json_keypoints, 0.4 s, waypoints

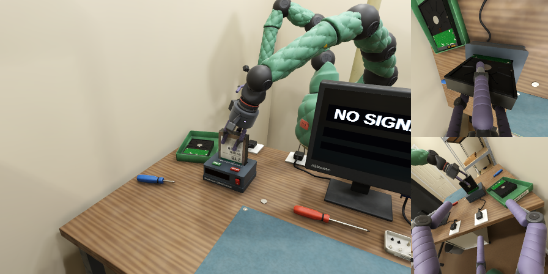R 480 -84 190, 63 75 -19, 76 -64 0, 102. L 689 285 139, 24 -25 -94, -93 22 -30, 39. Camera 951 1029 541, -20 -88 -44, -97 23 -1
{"right": {"points": [404.5, -174.3, 213.0, 433.8, -44.9, 190.3, 527.0, -123.6, 190.1]}, "left": {"points": [660.2, 315.8, 251.1, 661.8, 291.7, 129.9, 716.2, 279.0, 147.3]}}

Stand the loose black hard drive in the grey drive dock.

{"right": {"points": [406.5, -174.5, 213.2, 435.7, -45.1, 190.4, 529.0, -123.8, 190.0]}, "left": {"points": [657.7, 313.2, 229.5, 663.5, 289.6, 109.4, 709.3, 278.8, 123.8]}}
